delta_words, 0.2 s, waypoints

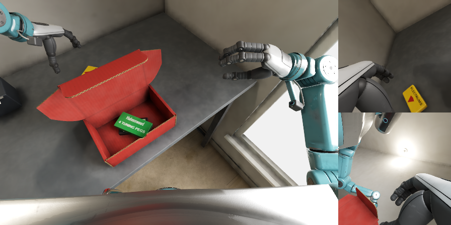R 139 281 286, -90 40 15, -42 -90 -12, 47, tips 15 16 124, 21 78 125, 4 78 125. L -342 373 436, 0 100 0, -23 0 -97, 96, tips 15 16 121, 22 -109 122, 4 -110 123. Base. Camera 1369, 0 86 50, 100 0 0

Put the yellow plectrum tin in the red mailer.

R right 0 open 1t500500500i500500500m500500500 L right 1 down 31 away 25 cw 1t500500500i500500500m500500500 B500500500
